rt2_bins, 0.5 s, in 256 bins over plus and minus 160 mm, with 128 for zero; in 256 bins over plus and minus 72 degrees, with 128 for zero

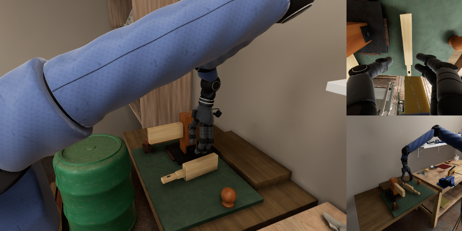R 718 -117 140, -20 7 -98, -37 -93 0, 58, tips 0 -41 176, 15 39 178, -15 39 178. Base. Camera 104 -658 606, 62 69 -38, 74 -68 -2

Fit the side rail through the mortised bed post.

0 129 120 100 130 132 140 158 128 128 128 128 128 128 128 128 128 128 128 128
